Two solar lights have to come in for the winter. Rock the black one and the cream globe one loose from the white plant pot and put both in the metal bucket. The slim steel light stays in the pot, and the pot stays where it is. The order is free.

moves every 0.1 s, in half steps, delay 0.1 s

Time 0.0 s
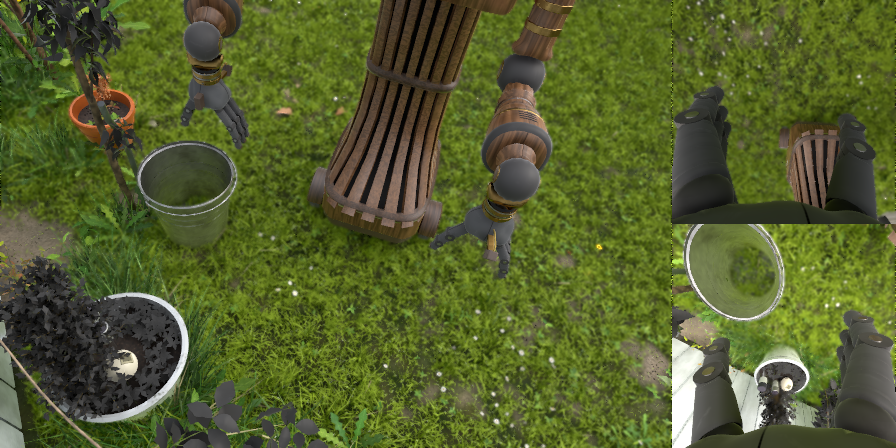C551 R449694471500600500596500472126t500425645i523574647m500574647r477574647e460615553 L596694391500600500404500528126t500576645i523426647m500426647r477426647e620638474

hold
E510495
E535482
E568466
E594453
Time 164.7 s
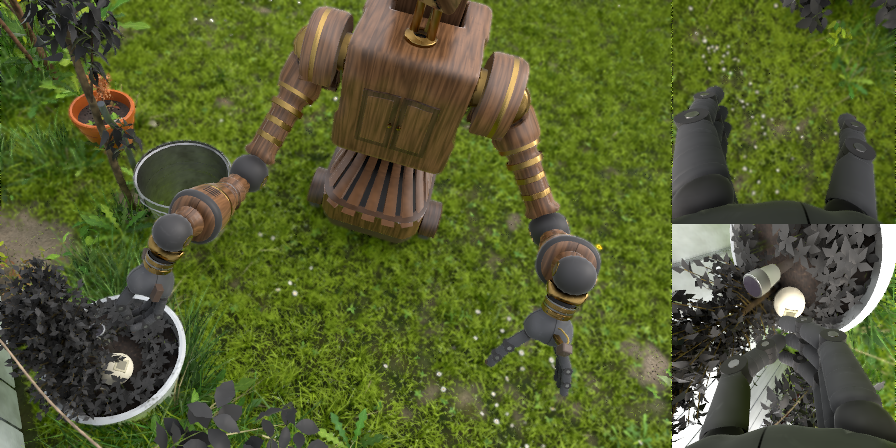C551 R421740365461582458581552527003t500490644i523509646m500510646r477502643e472724464 L629725340485585450404500528126t500576645i523426647m500426647r477426647e668723434

R515524506t500489501i500510501m500512500r500518504
R510526505504502499500t500492500m500512500r500521503
R508526504t500494500m500512500r500523503
R508528504506502500500i500503500m500508500r500519502
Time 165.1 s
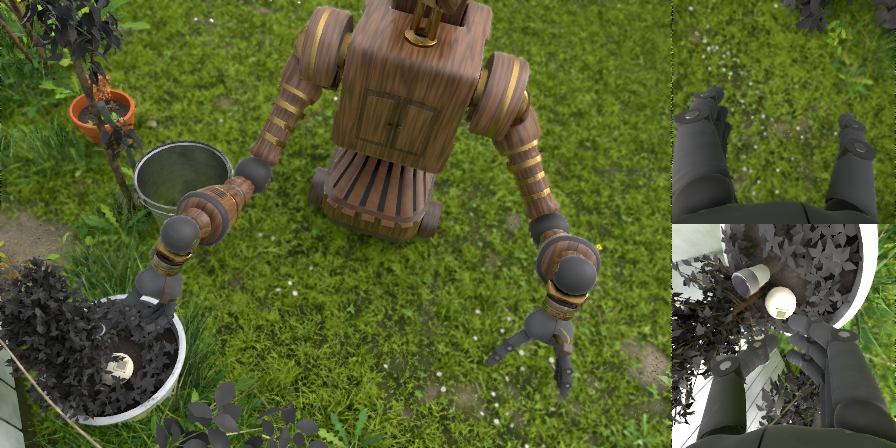C551 R424743366462584460582550527023t500480645i523517647m500521646r477520646e474726464 L629725340486585450404500528126t500576645i523426647m500426647r477426647e668723434

R510512502r500512501
R510506502m500501500r500505500
Rr500494500
Rm500498501r500490500
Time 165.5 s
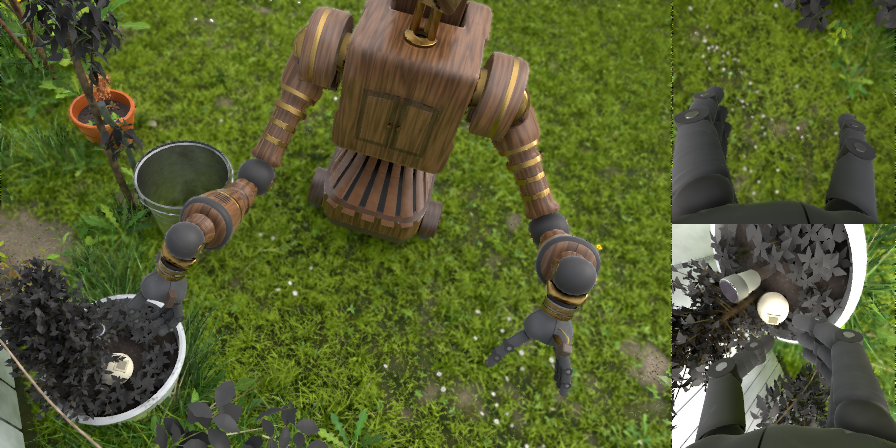C551 R426745366462584462582550527027t500480645i523519647m500524646r477530647e475727464 L629725340486585450404500528126t500576645i523426647m500426647r477426647e668723434

Rm500498501r500490499
Rm500497501
R500500500t500494500i500506500m500504500r500503499
R500506503497500500500m500506500
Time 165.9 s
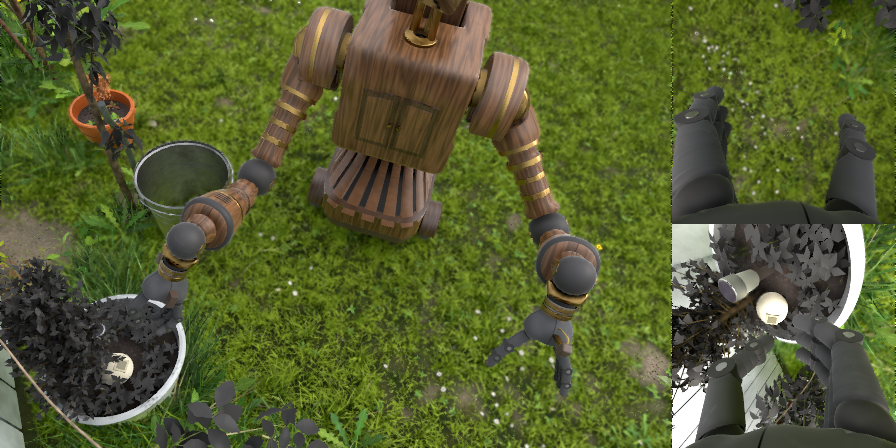C551 R426745366462584461582550527025t500479645i523520647m500521647r477521646e475727464 L629725340486585450404500528126t500576645i523426647m500426647r477426647e668723434

R500512503496498498500m500507500
R500514503494496500500m500505500
R498512501494496500500
R500514503494498500500
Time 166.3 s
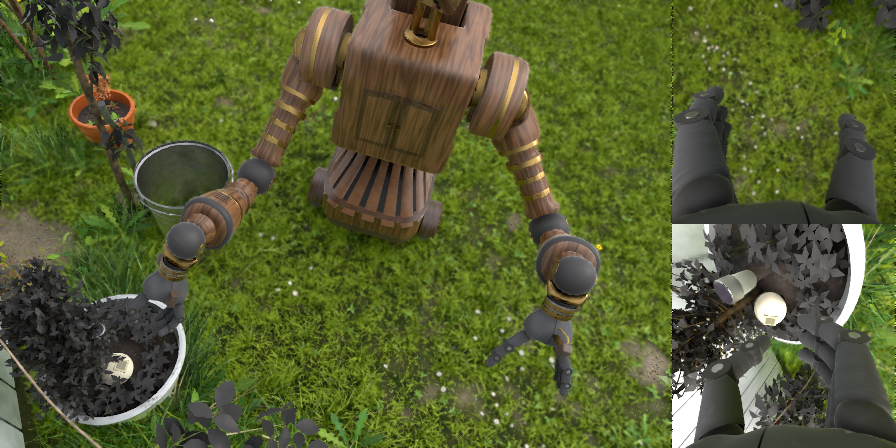C551 R426748367463583458582550527036t500474645i523524647m500527647r477525646e475729467 L629725340486585450404500528126t500576645i523426647m500426647r477426647e668723434

R498516501494498500500t500494500i500506500m500506500r500505501
R496518501494496500500m500507500
R494520500493496501500
R493524498494496502500t500498500r500502500
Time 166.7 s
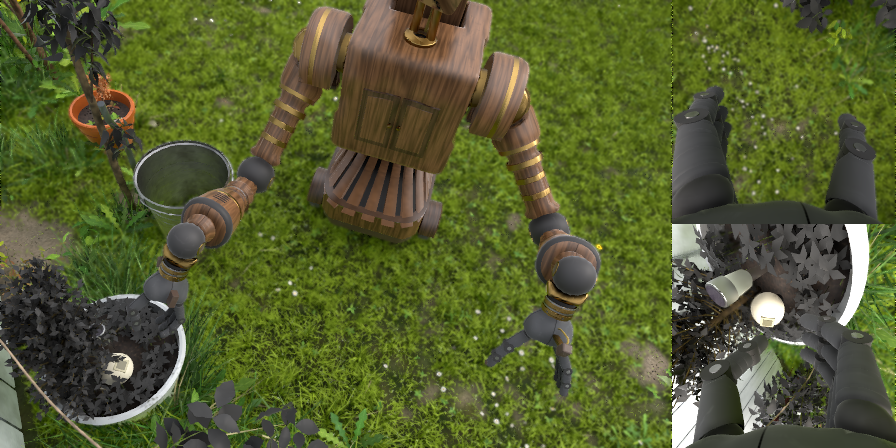C551 R425752367464581453581552527046t500469645i523530647m500532647r477529647e474731471 L629725340486585450404500528126t500576645i523426647m500426647r477426647e668723434

R495520497496498501500
hold
R500504500497500500500m500500499
hold
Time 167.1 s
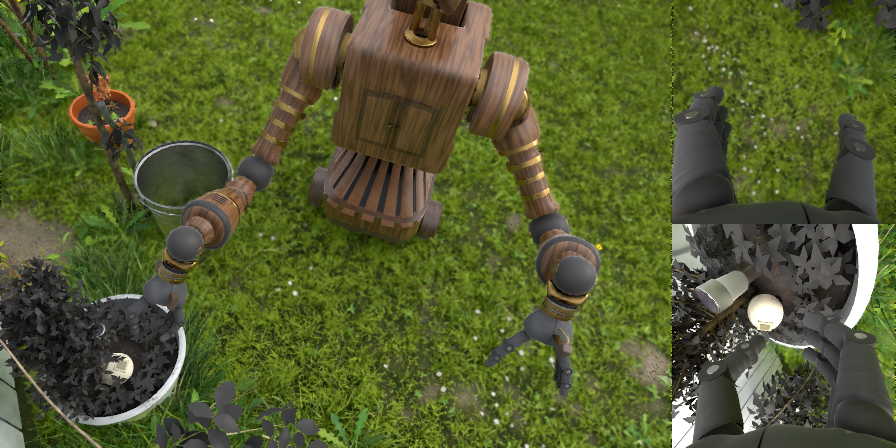C551 R424754366464579451581553526047t500469645i523530647m500533647r477530647e473732472 L629725340486585450404500528126t500576645i523426647m500426647r477426647e668723434

Rm500499500
R499500498t500496500i500504500m500503500r500505500
R495508497498498501500
R490516495495498504500m500504500r500506499
